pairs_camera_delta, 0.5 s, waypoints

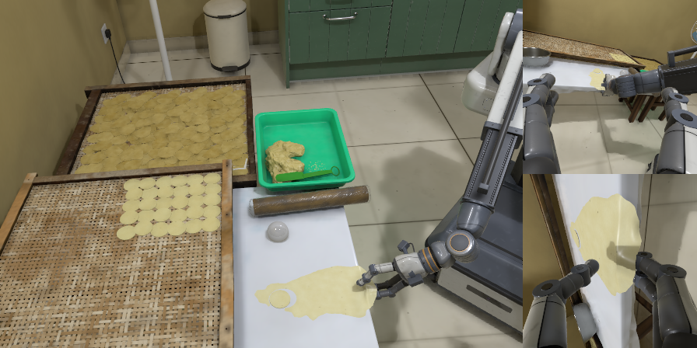R 263 278 1167, -82 45 35, 57 60 56, 26, tips 0 -22 146, 12 21 147, -12 21 147. L 620 174 942, -97 -6 25, 20 -78 60, 126, tips 0 75 145, 12 -74 147, -12 -74 147. Camera 1010, -5 -75 -66

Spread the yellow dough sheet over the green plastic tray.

R: position x=+4 y=+6 z=+4 rotation rx=+0.2 ry=+2.8 rz=-3.2 grip=-18 thumb thumb_x=+0 thumb_y=+11 thumb_z=+0 index index_x=+0 index_y=-4 index_z=+0 middle middle_x=+0 middle_y=-11 middle_z=+0 | L: position x=+0 y=+0 z=+0
